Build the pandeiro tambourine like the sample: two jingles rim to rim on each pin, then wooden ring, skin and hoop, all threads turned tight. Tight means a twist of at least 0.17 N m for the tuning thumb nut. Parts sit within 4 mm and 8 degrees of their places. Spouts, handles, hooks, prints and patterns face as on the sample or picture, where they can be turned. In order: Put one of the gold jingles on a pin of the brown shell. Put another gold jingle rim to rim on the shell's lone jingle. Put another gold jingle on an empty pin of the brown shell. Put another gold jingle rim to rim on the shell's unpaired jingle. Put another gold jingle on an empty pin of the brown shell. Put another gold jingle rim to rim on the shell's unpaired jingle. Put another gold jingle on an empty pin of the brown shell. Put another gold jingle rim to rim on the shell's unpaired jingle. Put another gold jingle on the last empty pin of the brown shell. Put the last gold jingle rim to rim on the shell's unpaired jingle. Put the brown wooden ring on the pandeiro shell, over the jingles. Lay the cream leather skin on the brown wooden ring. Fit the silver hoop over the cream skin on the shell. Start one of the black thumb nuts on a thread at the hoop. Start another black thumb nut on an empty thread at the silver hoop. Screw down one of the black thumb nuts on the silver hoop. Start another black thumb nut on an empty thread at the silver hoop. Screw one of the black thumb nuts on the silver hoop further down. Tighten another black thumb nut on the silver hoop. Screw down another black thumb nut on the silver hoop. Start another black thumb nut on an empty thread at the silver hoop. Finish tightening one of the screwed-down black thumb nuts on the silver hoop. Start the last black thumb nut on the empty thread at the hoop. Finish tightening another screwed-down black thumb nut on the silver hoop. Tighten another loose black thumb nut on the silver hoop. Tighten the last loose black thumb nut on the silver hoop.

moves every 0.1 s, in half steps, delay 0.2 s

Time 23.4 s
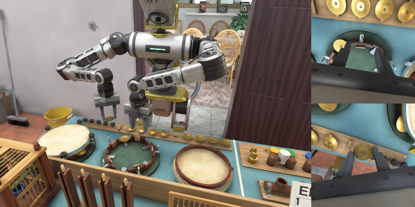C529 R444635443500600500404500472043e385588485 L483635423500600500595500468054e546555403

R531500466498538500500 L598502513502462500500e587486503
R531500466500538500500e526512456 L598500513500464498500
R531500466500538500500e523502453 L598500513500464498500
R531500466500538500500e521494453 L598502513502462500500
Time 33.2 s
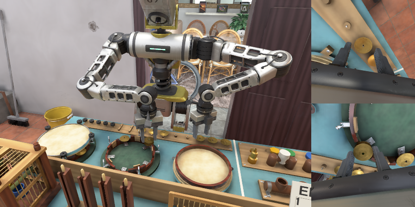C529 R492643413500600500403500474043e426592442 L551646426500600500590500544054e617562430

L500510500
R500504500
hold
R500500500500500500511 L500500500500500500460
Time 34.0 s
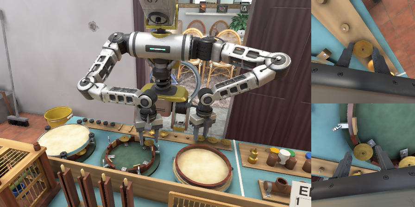C529 R492646413501600500403501474054e426594443 L551650426500600500590500544043e616563429

R500488500 L500486500500500500490
R499476502 L498470499
R497458511500496500500 L489446497500502500500
R492448525500492500500 L475430492500506500500
R480458552500490500500 L442444484500508500500e456474447
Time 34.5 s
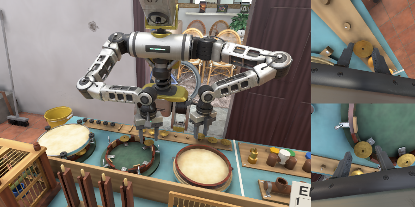C529 R492643414501600500403500474054e425592442 L551645426500600500590500544043e617562430

R470478580500488502500 L411470473500510500500e415480416
R466494595500486500500e450492523 L393488467500510500500e392490407
R466506595502484500500e451490525 L389496468500510500500e387498421
R473528583502486500500 L387500470500510500500
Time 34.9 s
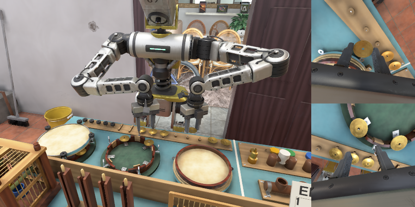C529 R487635426500600499406500466054e419590444 L537635421500600500592500539043e608557421

R479550563502488500500 L387500468500510502500
R488552536500490500500 L389500468500510502500
R495540514 L391500467500510502500
R500522502500498502500 L391500468500510500500e394504481
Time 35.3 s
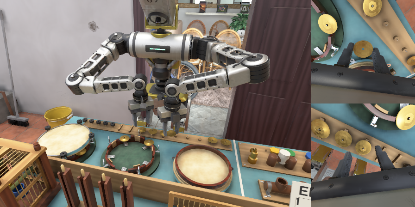C529 R482642442501600500410500457054e410591450 L513635415501600500595499532043e583558406

L390500466498510500500e392502490
L388500466499510502500
L389500468499510502500
L391500468498510500500
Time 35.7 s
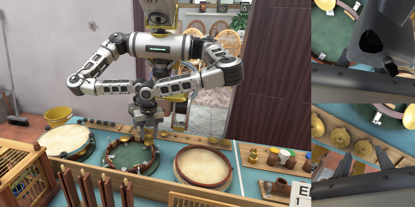C529 R482646443500600500410500456054e410593452 L489635408501600500597499525043e561559402

L390500466498510500500
L390502466500510500500
L395504467500510502500
L415512472499510502500
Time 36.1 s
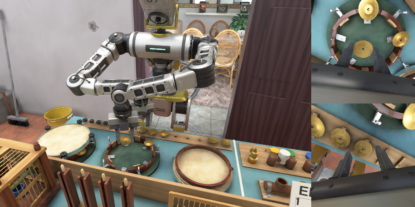C529 R482646443500600500410500456054e410593452 L466635401501600500598499517043e538563405

L439520478
R500500500 L468524487498504500500
L490522494
hold
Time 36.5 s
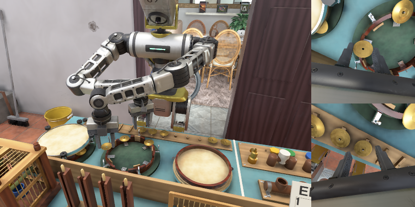C529 R482646443500600500410500456054e410593452 L449638396500600501599500512043e518567415

hold
hold
hold
L502508500
L500514500
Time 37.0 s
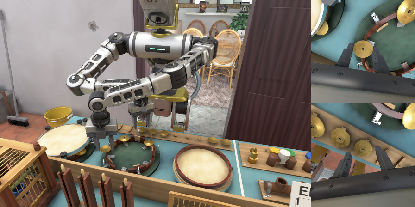C529 R482646443500600500410500456054e410593452 L449640396500600500599500511043e516569417

L500518500
L500516500
L500516500
L500516500
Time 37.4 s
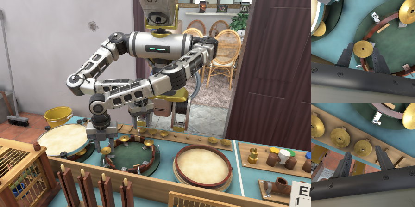C529 R482646443500600500410500456054e410593452 L449643396500600500599500511043e515570417

L500514500
L500512500
L500508500
L500504500498500500511
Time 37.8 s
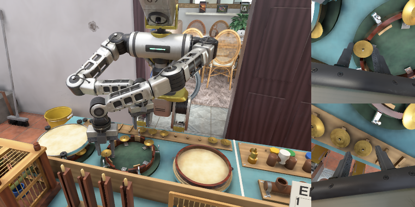C529 R482646443500600500410500456054e410593452 L449646396500600500599500511043e515572418

hold
L500500500500500500500
hold
R500502500
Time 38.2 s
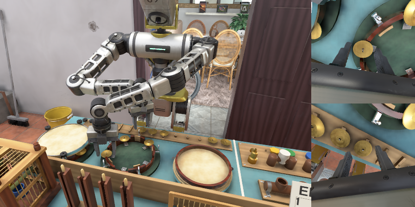C529 R482646443500600500410500456054e410593452 L449647396500600500599500511054e515573418

R500510500
R500520500 L500498500
R500522500 L500488500
R500518500 L502472500
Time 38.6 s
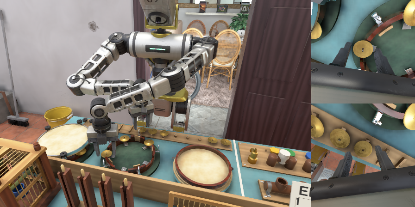C529 R482647443500600500410500456054e410593452 L449647396500600500599500511054e515573418

L515452502500506500500
R500504500500500500460 L534442506500514500500
R500500500500500500460 L566458510500518500500
R500500500500500500460 L595480516502522500500
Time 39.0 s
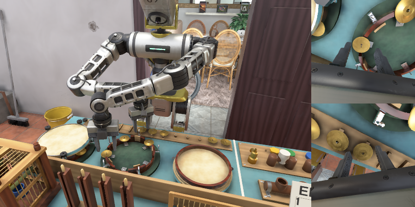C529 R482650443500600500410500456053e410595453 L451639396500600500600500508054e517569415

R500500500500500500490 L610496518502524500500
R502498500500500500490 L612500519500524500500
R500488500500500500490 L613502521500524498500
R500474498 L613500521501524498500
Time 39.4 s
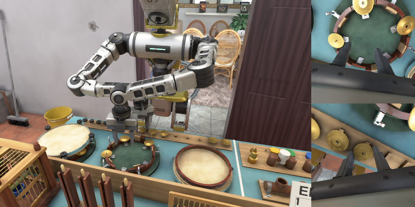C529 R482650443500600500410500456043e410595453 L471635399499600500600501492054e538563405

R497454495500504500500 L612502519502524500500
R493440489502508500500 L610502520502524500500
R475442467502512500500 L612502519501524498500e604484511
R459452442500514500500 L612502519501524498500e604484519
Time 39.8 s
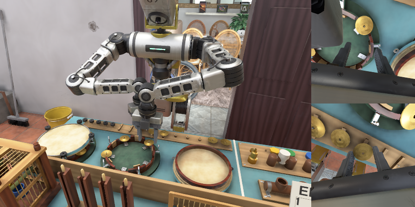C529 R481643442500600500410500457043e410592452 L494635404499600500597501475054e561560402

R446472425500516500500 L610502520500524500500e605490532
R442492418500516500500 L610500520500524500500e605492540
R440500416500516500500 L610500520500524498500e603490548
R439500414498516500500 L610500520501524498500
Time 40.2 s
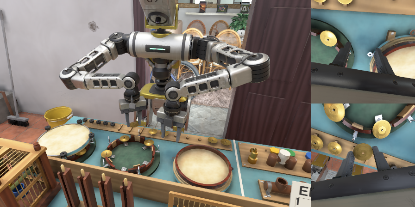C529 R472635429501600501406501467043e405585452 L518635408499600500591500458054e583557406

R439500414498514500500 L610500520502524500500
R439502414499514502500 L610502520500524500500
R442504416500516502500 L610500520500524498500
R446508423500516500500 L610500518500524498500
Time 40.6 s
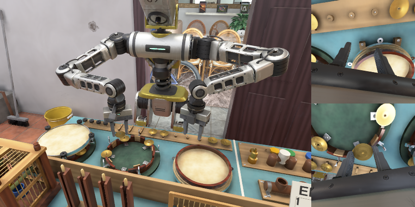C529 R459635411501600500403501478043e401582453 L541635412499600500582501443054e606556419

R459516442498512500500 L610500518502524500500
R475524465498508500500 L610504520502524500500
R490526486 L599522518500524498500
R497522497 L582542515500522498500
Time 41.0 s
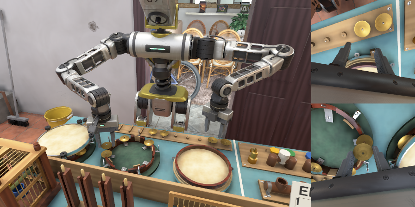C529 R449637397500600501401500488043e402580452 L564635416499600500571501429054e625558443

L549548508500516498500
L519540503500510500500
L502524500
hold
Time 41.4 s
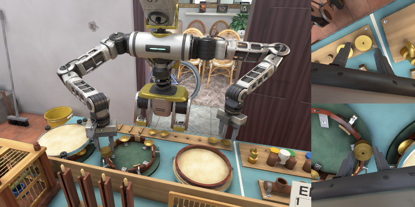C529 R449641396500600500401500489043e403581452 L579643419500600500560500420054e631560460

hold
hold
R502506500 L500510500
R502512500 L500520502
R500518502 L500522502
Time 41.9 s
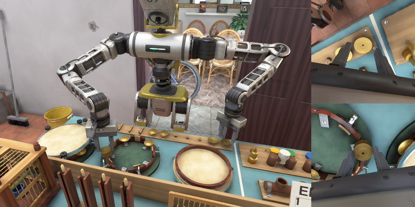C529 R449641396500600500401500489043e403581452 L579645419500600500559500419054e631560459

R500518500 L500518500
R500516500
R500514500 L498504500
hold
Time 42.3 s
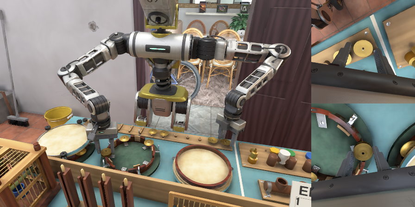C529 R449644396500600500401500489043e403583452 L579649419500600500559500419054e630560457

hold
hold
L502500500500500500460
L502500500500500498460
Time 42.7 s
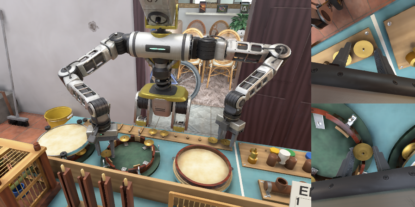C529 R449646396500600500401500489043e403583452 L579650419500600500559500419054e630560457

L500500500500500500460
L498500500500500500490
R500500500500502500511 L500500500500500500490
L500500500500500500490
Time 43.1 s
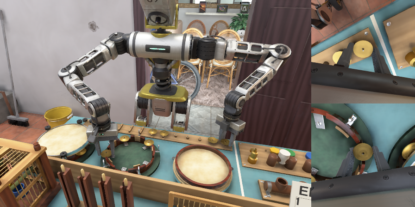C529 R449646396500600500401500489043e403583452 L579650419500600500559500419043e630560456

R500500500500500500500
hold
L500492500
L500480500
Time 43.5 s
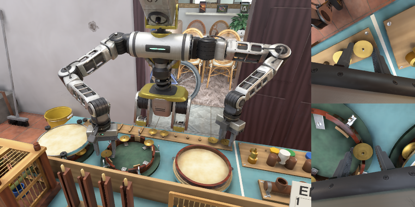C529 R449646396500600500401500489054e403583452 L579650419500600500559500419043e630560456

R500494500 L495460497500498500500
R500484500 L486436493500494500500
R505468503500498500500 L463434484500490500500
R511450512500496500500 L431454472500488500500
